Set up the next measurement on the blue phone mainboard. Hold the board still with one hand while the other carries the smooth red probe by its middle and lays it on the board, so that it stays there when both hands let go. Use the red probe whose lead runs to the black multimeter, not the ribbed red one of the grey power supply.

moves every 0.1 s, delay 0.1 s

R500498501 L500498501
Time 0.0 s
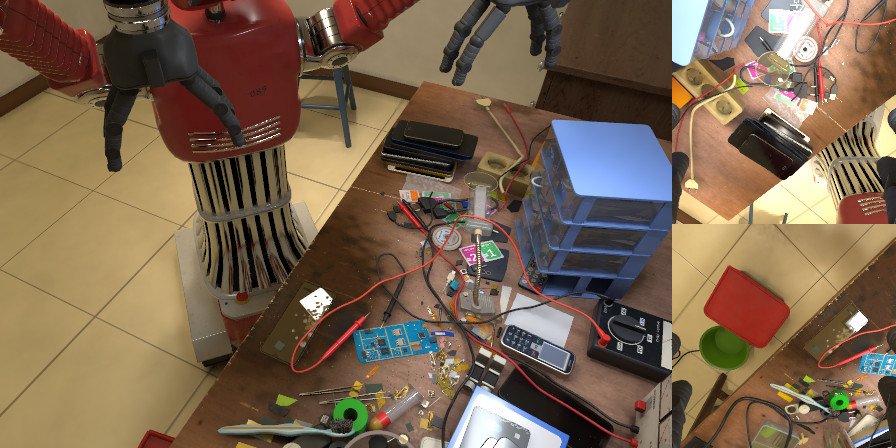C547 R448593376500600500594500533126t518426647i518574647m482574647r482426647e380561413 L555589417500600500406500467126t518574647i518426647m482426647r482574647e556568489

Lt500492503i500504502m500504502r500496502
Lt500463510i500514506m500514506r500486506
R499499501 L499499501t500431507i500537510m500537510r500463510
Lt500408489i500558507m500558507r500442507
Lt500421476i500546504m500546504r500454504
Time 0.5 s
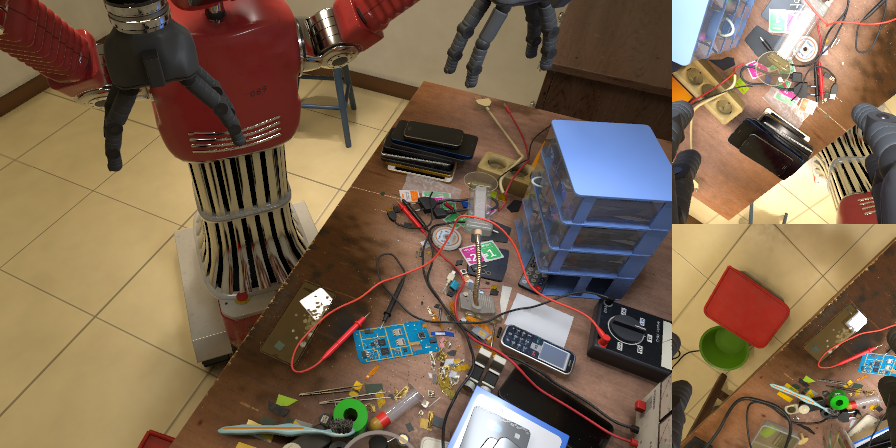C547 R448593376500600500594500533126t518426647i518574647m482574647r482426647e380561413 L555589417500600500406500467035t518508655i518457656m482457656r482543656e556568489

Lt500454479
Li500514499
Lt499486489i500521498m500509498r500491498
Lt495498497i500527489m500510491r500490491
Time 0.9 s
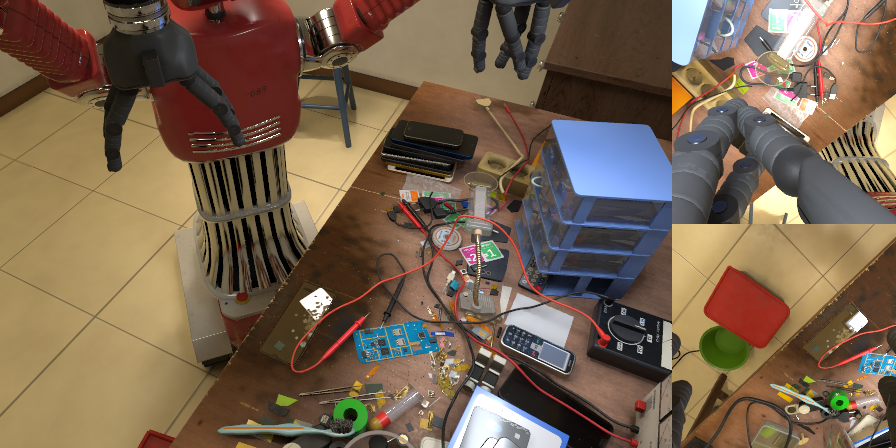C547 R448593376500600500594500533126t518426647i518574647m482574647r482426647e380561413 L555589417500600500406500467000t518477644i518468658m482485656r482515656e556568489

Lt488511501i500526472m500509474r500491474
Lt484521502i500521456m500503459r500497459
Lt487519501i500513460m500495462r500505462
hold
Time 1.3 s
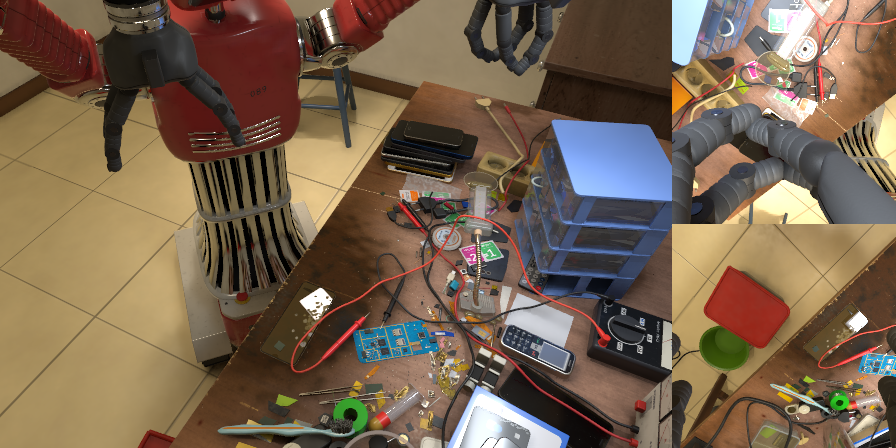C547 R448593376500600500594500533126t518426647i518574647m482574647r482426647e380561413 L555589417500600500406500467000t503496646i518492620m482493620r482507620e556568489

Lt497506499i500496490m500497492r500503492
Lt498502500i500498495m500498496r500502496
Lt499501500m500499498r500501498
Li500500498
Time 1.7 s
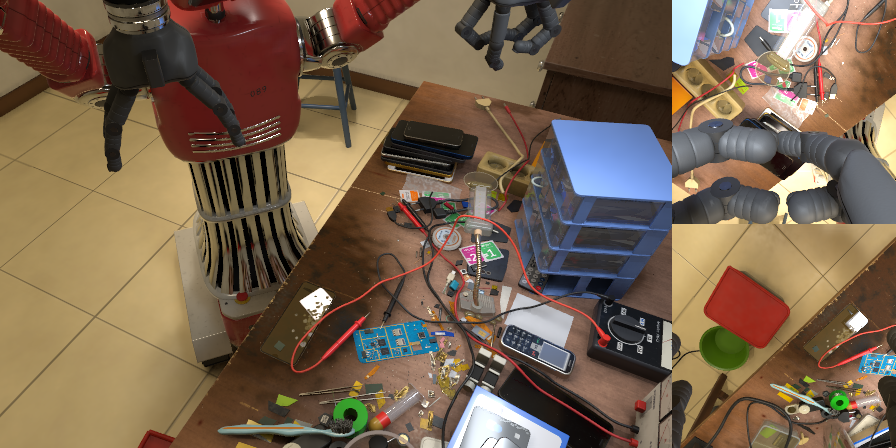C547 R448593376500600500594500533126t518426647i518574647m482574647r482426647e380561413 L555589417500600500406500467000t500501646i518488610m482489609r482511609e556568489

hold
Lt500499500
Lt500498500i500501499
hold
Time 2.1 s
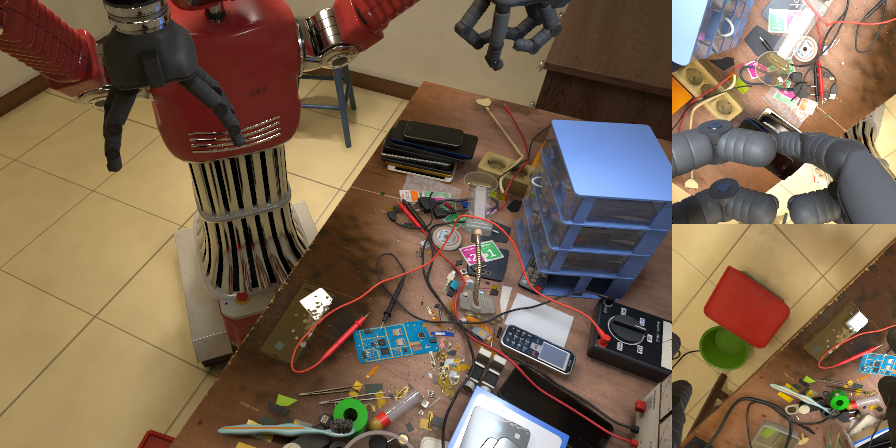C547 R448593376500600500594500533126t518426647i518574647m482574647r482426647e380561413 L555589417500600500406500467000t500500646i518488609m482489608r482511608e556568489

Lt500500501
hold
hold
R501499501 L499499500
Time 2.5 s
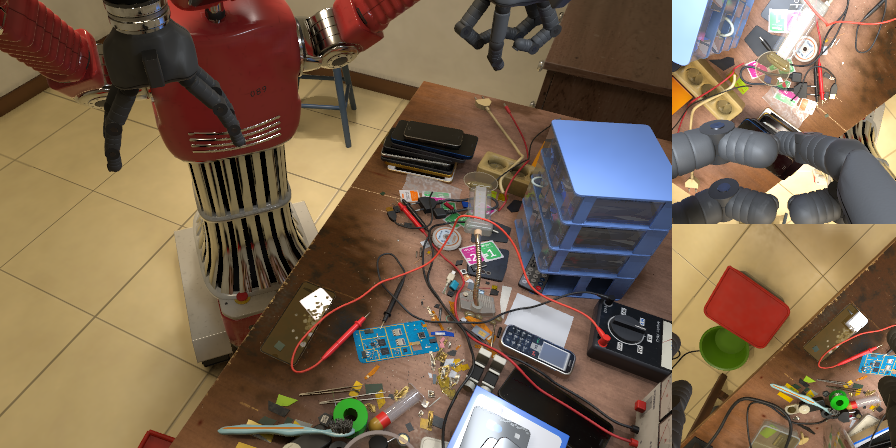C547 R448593376500600500594500533126t518426647i518574647m482574647r482426647e380561413 L555589417500600500406500467000t500500647i518489608m482489608r482511608e556568489

R506504499501503499500t500504500i500496500m500496500r500504500 L498504494500496501500
R512509497502506497500t500507500i500493500m500493500r500507500 L496509487500491502500
R518516494503510496500t500510500i500490500m500490500r500510500 L493516478500487503500
R522520492504513496500t500510500i500490500m500490500r500510500e511515485 L491520473499484504500
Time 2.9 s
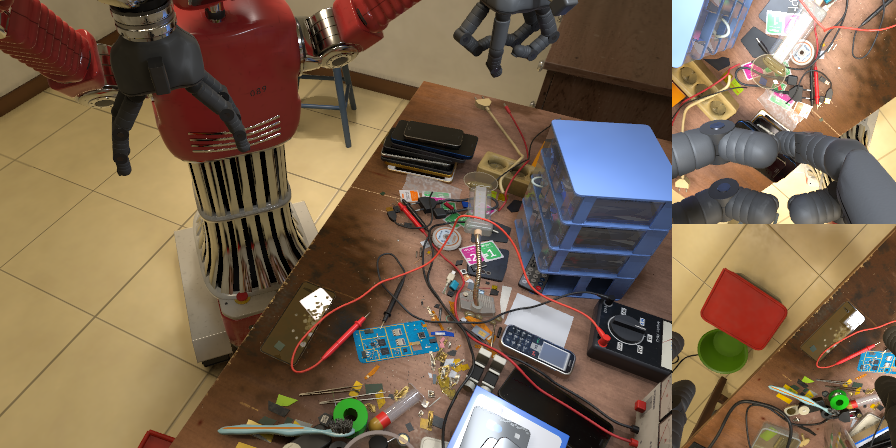C547 R452596375503600502596497527120t518432647i518568647m482568647r482432647e383563410 L554592413498600500409498458000t500500647i518489608m482489608r482511608e556569485

R526523491505514495500t500509500i500490500m500490500r500510500 L489524468499481505500
R529525490506515494500t500507500i500489500m500489500r500511500 L489526466500479505500
R529526490506516495500t500505500i500489500m500489500r500511500 L489527465501479505500
R529526491507516495500t500505500i500489500m500489500r500511500 L488526465501479506500
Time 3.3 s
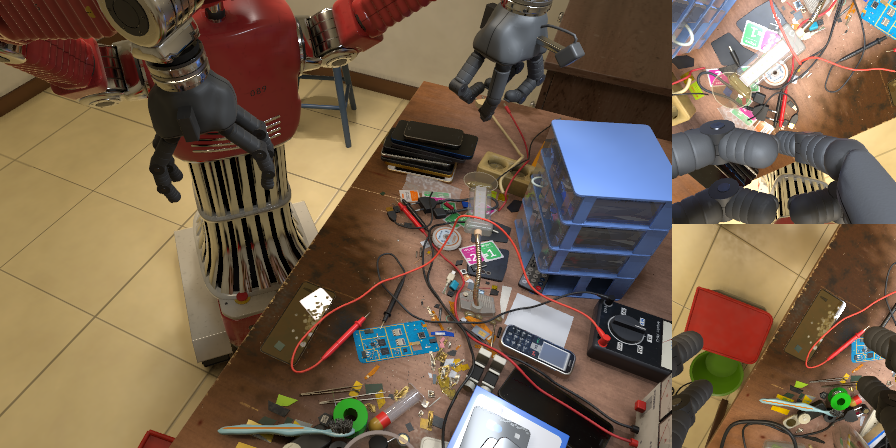C547 R464607371511599509599489505096t518443647i518555647m482555647r482445647e390571404 L549603398491600499425492434000t500500647i518489608m482489608r482511608e553572475

R529525491507515495500t500506499i500489498m500489498r500511498 L489526465501479506500
R530526490507515495500t500507500i500489494m500489494r500511494 L488527465501479505500
R529526490507515496500t500508500i500489489m500489489r500511489 L488526465502480505500e485513472
R529526491508515496500t500509497i500490486m500490486r500510486 L488526466502480506500
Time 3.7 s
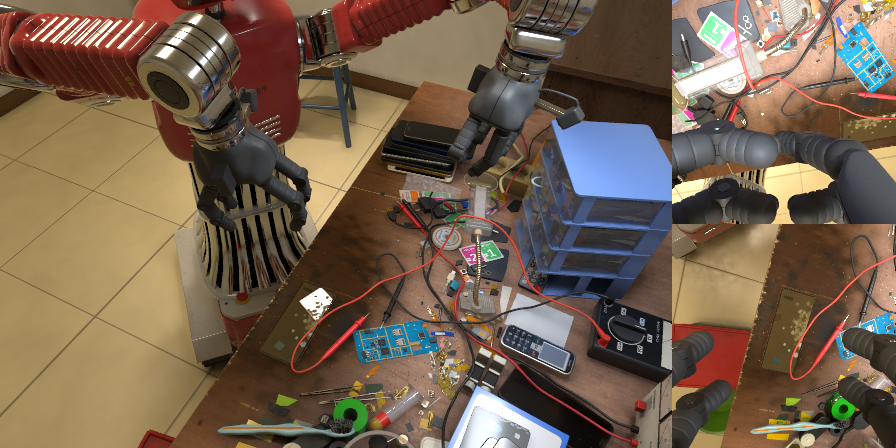C547 R477619366520597516597483480074t518450647i518541643m482541643r482459643e399580399 L544615383483599498450489414000t500500647i518489608m482489608r482511608e548578462

R528526490509515496500t500509494i500490489m500490489r500510489 L489526466502479506500
R529526490509515497500t500509491i500490494m500490494r500510494e524530491 L490527466503479505500
R529527491509515497500t500509488i500496498m500496498r500504498e525533491 L489529466504480506500
R527529491509515497500t500510489i500497499m500497499r500503499 L489531468504480506500
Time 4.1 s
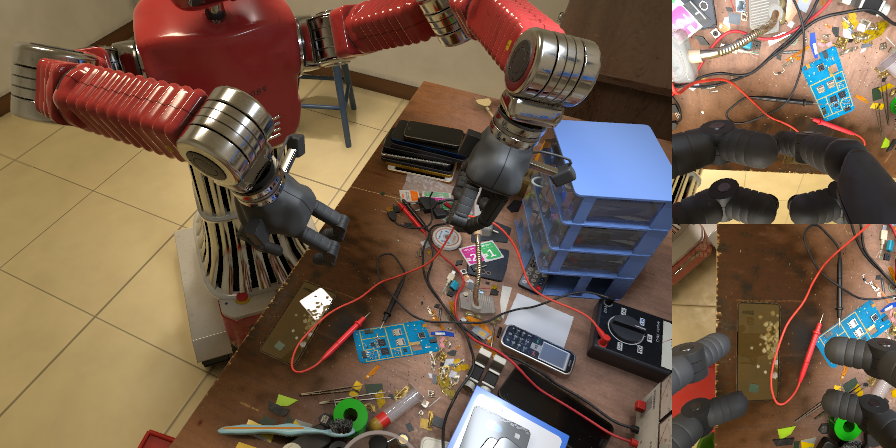C547 R490631362529593524589484457050t518462639i518528631m482528631r482472631e409592396 L540627367476597496480491403000t500500647i518489608m482489608r482511608e540588447

R526531492509514498500t500509493i500497500m500497500r500503500 L490534470504479506500
R523532493509514498500t500507497 L491534474504480506500
R518530494508511498500t500501502i500497499m500497499r500503499 L493534480504484505500
R513527495506508499500t500502501i500488495m500488495r500512495 L495532486503488503500
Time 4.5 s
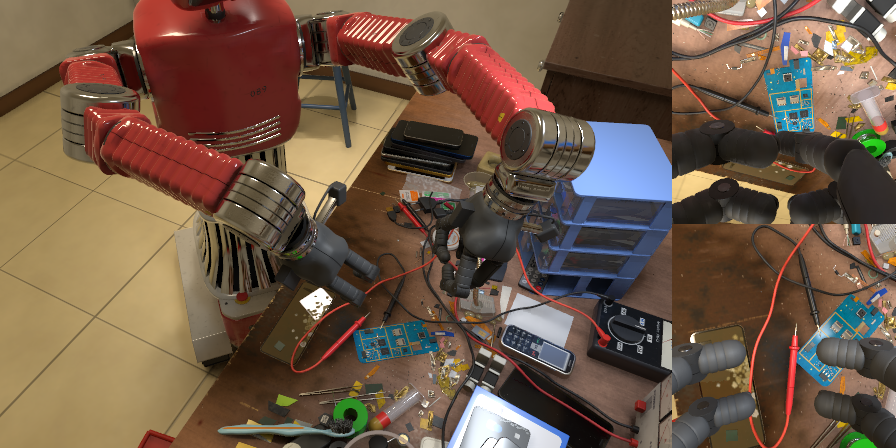C547 R501645359537588530577489437036t518473630i518525631m482525631r482475631e419605395 L536643355468595494510497401000t500500647i518489608m482489608r482511608e530604435

R508522498503504499500t500496500i500499500m500499500r500501500 L497527493502493502500
R504517500t500500498i500502501m500502501r500498501 L499520498
R500509500t500502498i500504502m500504502r500496502 L499511500
Rt500505500i500503501m500503501r500497501
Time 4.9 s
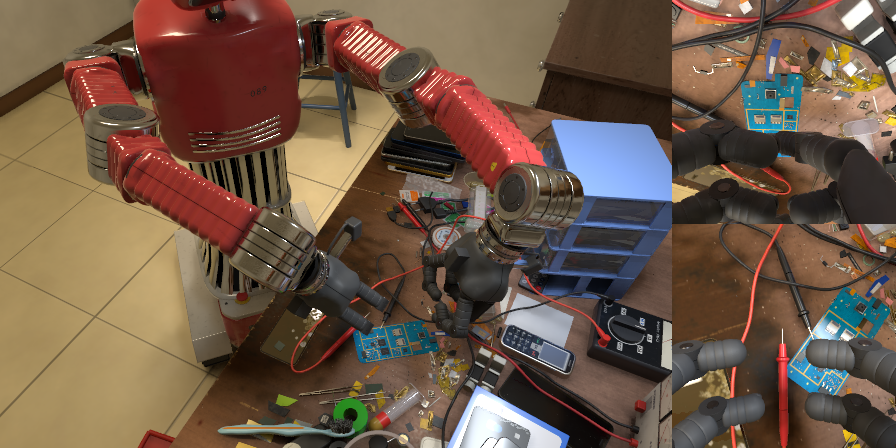C547 R504654358539586532574491433035t518471631i518523630m482523630r482477630e421610395 L534654352466594494518501402000t500500647i518489608m482489608r482511608e530609433

hold
hold
hold
hold
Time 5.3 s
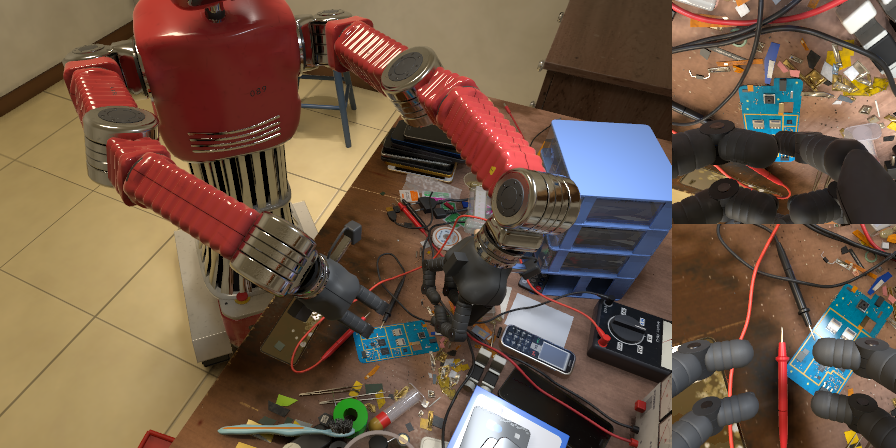C547 R504654358539586532574491433032t518476631i518524630m482524630r482476630e421610395 L535654352466594494518500402000t500500647i518489608m482489608r482511608e530609433

R499497502 L499497501
L499496501
hold
R500498501
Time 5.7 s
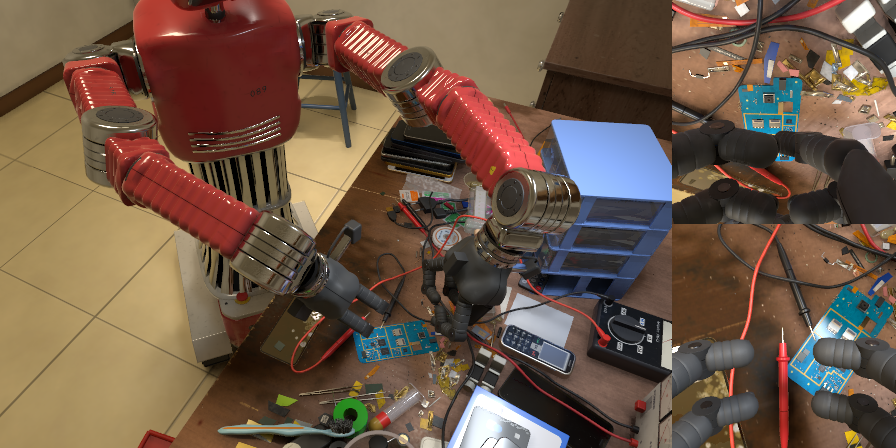C547 R504654358539586532574491433032t518476631i518524630m482524630r482476630e420610395 L534654352466594494518500402000t500500647i518489608m482489608r482511608e530609433

hold
hold
R500510500t500504500i500497500m500497500r500503500 L500509500
R500523498500501501500t500505500i500495500m500495500r500505500 L500519499
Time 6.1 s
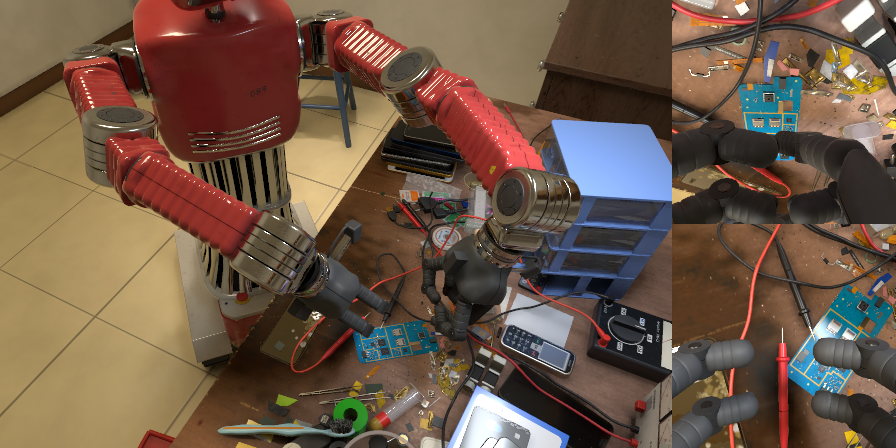C547 R504655358539586532574491433031t518477631i518524630m482524630r482476630e420610395 L534655352466594494518500402000t500500647i518489608m482489608r482511608e530609433

R500530497t500505500 L500525498500500499500
R500526497i500495500m500495500r500505500 L500522499
R499514499t500502500 L500511500
Rt500499499i500497499m500497499r500503499 L500502500499500500500
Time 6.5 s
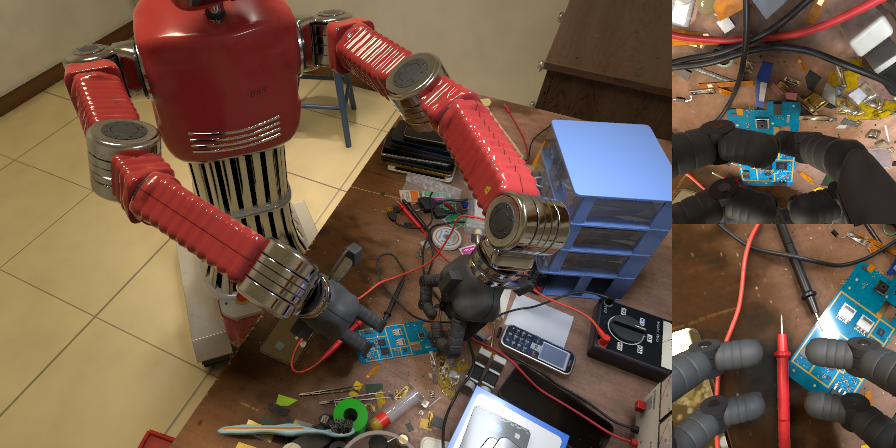C547 R504666357539587532573492433021t518481631i518519630m482519630r482481630e421616394 L535664351467594494518500402000t500500647i518489608m482489608r482511608e533612434

R499499501t500505496i500490495m500490495r500510495
Rt500501500i500499500m500499500r500501500
Rt500503499i500496499m500496499r500504499 L500499501
Rt500498502i500505503m500505503r500495503
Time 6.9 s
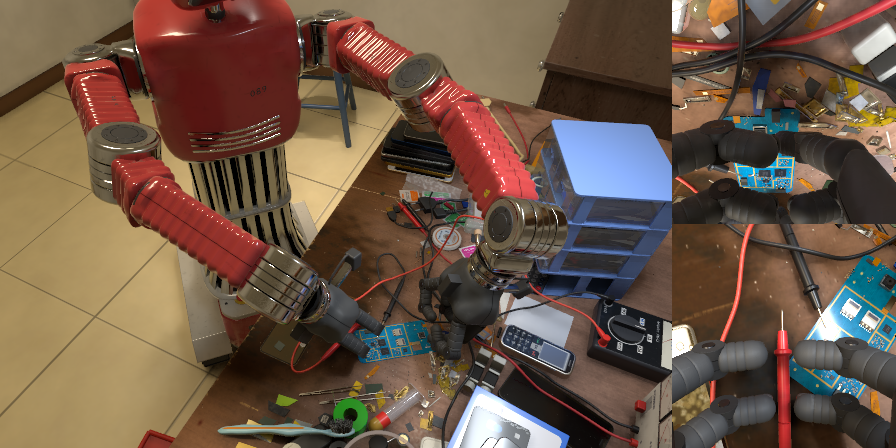C547 R504667357539587532573492433014t518484630i518514629m482514629r482486629e420616393 L535664351467594494518500402000t500500647i518489608m482489608r482511608e533612434

Rt500499501
hold
R500500501 L500500501
R500502501 L500502501
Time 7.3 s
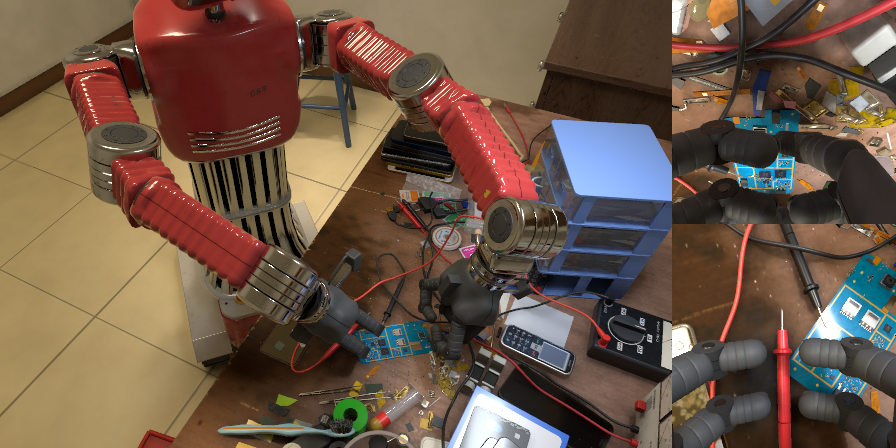C547 R504667357539587531573492433018t518483630i518517631m482517631r482483631e420616393 L535664351467594494518500402000t500500647i518489608m482489608r482511608e534612434

R500504501 L500503501
R499504501 L499503501
R499503501 L499504501
R500503501 L500504501
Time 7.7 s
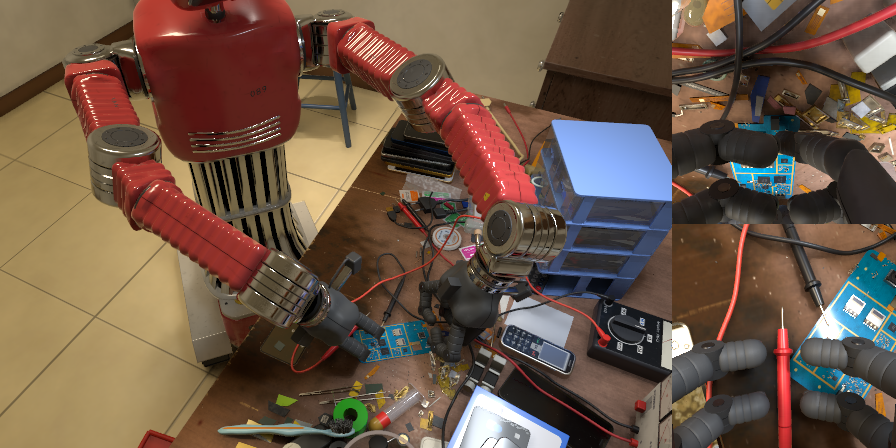C547 R504669357539587531573492433018t518483630i518517631m482517631r482483630e420617393 L534667351467594493518500402000t500500647i518489608m482489608r482511608e534612434

R500498501 L500496501
hold
hold
hold
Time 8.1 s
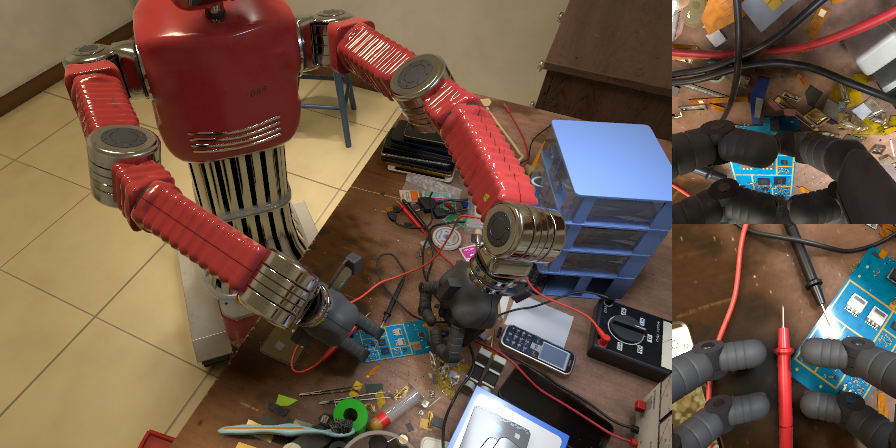C547 R504669357539587531573492433018t518483630i518517631m482517631r482483630e420617393 L535666351467594493518500402000t500500647i518489608m482489608r482511608e534612434

hold
hold
L500500501
L500503501
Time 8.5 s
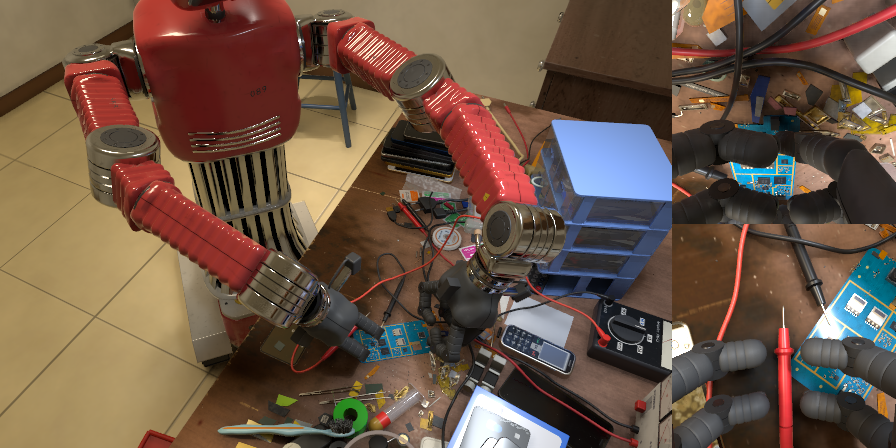C547 R504669357539587531573492433018t518483630i518517631m482517631r482483631e420617393 L535666351467594493518500402000t500500647i518489608m482489608r482511608e534612434

L500504501
L500503501
R500499500 L499502501
L499501501
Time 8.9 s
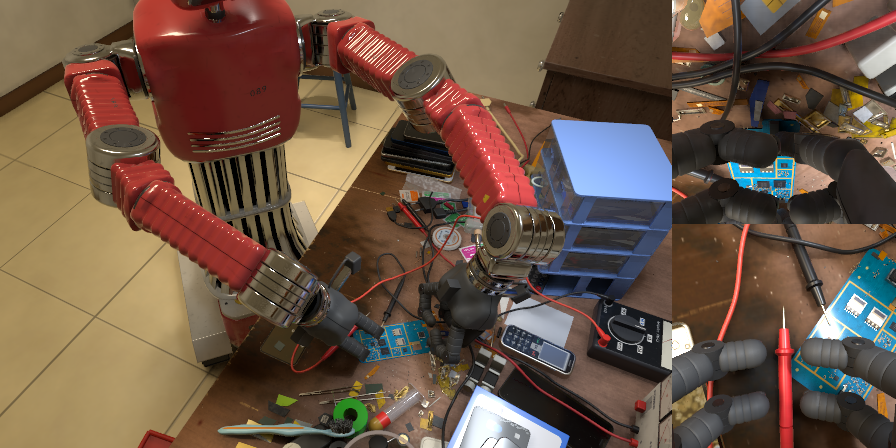C547 R504669357539587531573491433018t518483630i518517631m482517631r482483631e420618393 L535667351467594493518499402000t500499646i518489608m482489608r482511608e535613434

hold
Lt501501501
Lt501502501
hold
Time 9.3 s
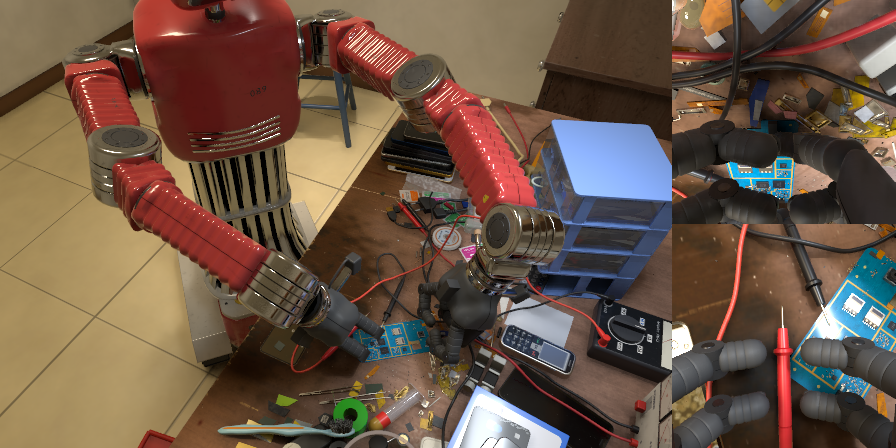C547 R504669357539587531573492433018t518483630i518517631m482517631r482483631e420618393 L535667351467594493518499402000t500499646i518489608m482489608r482511608e535613434

hold
Rt500504500i500497500m500497500r500503500
Rt500506500i500495500m500495500r500505500 Lt501502501
Ri500495500m500495500
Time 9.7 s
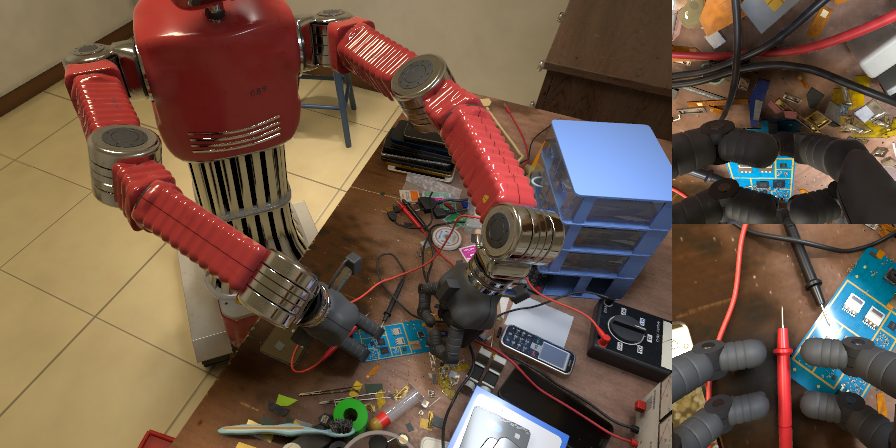C547 R504669357539587531573492433015t518485631i518516631m482516631r482484631e420618393 L534667351467594493518499402000t500499646i518489608m482489608r482511608e535613434

Rt500504500i500495500m500495500r500505500 L500500500t502503502
Ri500495500m500495500r500505500
Rt500503500i500495500m500495500r500505500 L500500501
Rt500503500i500495500m500495500r500505500 Lt501503502
